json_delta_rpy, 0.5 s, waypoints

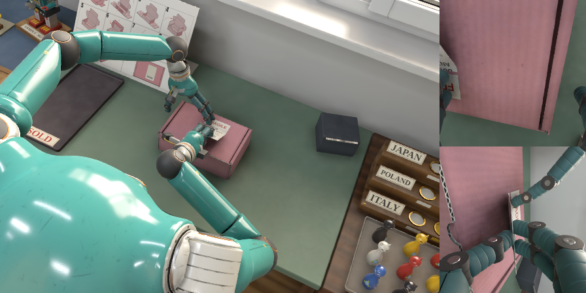R 524 -23 874, 90 1 -44, 44 0 90, 0, tips 0 -6 144, 12 6 147, -12 7 146. L 606 74 836, 3 -24 -97, 0 97 -24, 126, tips 0 75 145, 12 -74 147, -12 -74 146. Base. Camera -273 -330 1861, 61 20 -77, 44 -89 11

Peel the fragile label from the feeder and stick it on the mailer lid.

{"right": {"position": {"x": 0.0, "y": 0.0, "z": 0.1}, "thumb": {"thumb_x": 0.0, "thumb_y": 12.5, "thumb_z": -6.6}, "index": {"index_x": 0.0, "index_y": -13.3, "index_z": -6.4}, "middle": {"middle_x": 0.0, "middle_y": -10.8, "middle_z": -4.9}}, "left": {"position": {"x": -0.5, "y": 0.4, "z": -15.7}, "grip": 0.96, "thumb": {"thumb_x": 0.0, "thumb_y": 0.8, "thumb_z": 0.2}, "index": {"index_x": 0.0, "index_y": 0.5, "index_z": 0.0}, "middle": {"middle_x": 0.0, "middle_y": 0.4, "middle_z": 0.0}}}
